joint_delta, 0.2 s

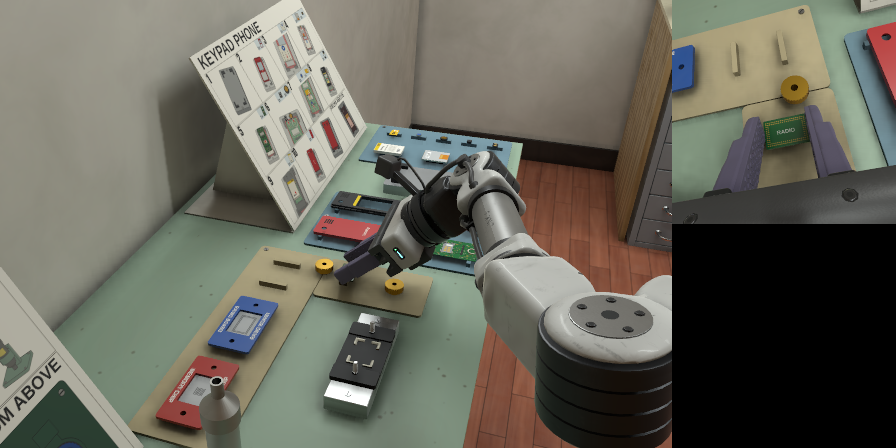R joints -51 89 100 127 144 75 -86, 777 -80 33, 73 0 -68, 0 -100 0, 35. Torso joints 523. Base. Camera 570 638 563, 26 -81 -53, -95 -30 1

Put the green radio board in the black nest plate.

R464519472524467497521487 B500500500
